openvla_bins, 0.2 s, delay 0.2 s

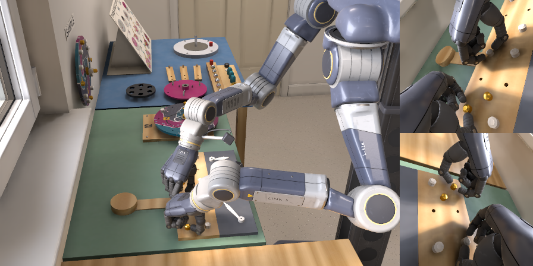R -44 173 1174, 0 85 53, -52 45 -73, 8, tips 17 30 106, 18 64 107, 6 44 74, -10 40 66, -22 39 59. L -32 236 1070, 1 85 52, 83 29 -49, 9, tips 17 -30 106, 18 -64 107, 6 -43 74, -10 -40 66, -21 -39 60. Base. Camera 760, -1 -85 -52

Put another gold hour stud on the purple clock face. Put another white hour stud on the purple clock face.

128 128 128 128 128 128 23 128 128 128 128 128 128 128 128 128 128 128 128 128 128 128 128 128 129 128 128 128 23 128 130 129 128 126 130 128 127 129 128 128 130 127 128 129 128 128 128
